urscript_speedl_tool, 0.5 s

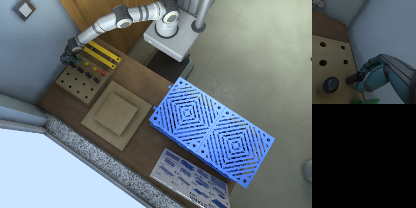R -555 1184 540, 0 100 0, -100 0 -9, 33, tips 13 16 105, 18 61 106, 3 61 105. Base. Camera 1264, 0 98 22, 100 1 0

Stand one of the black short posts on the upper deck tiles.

speedl(in_tool([0.002, -0.002, 0.011, 0.00, 0.00, 0.00]), a=5)
rq_move(244)
set_thumb([0.004, 0.038, -0.013])
set_index([-0.002, -0.028, -0.009])
set_middle([0.000, -0.014, -0.006])
set_base([0.000, 0.000, 0.000])
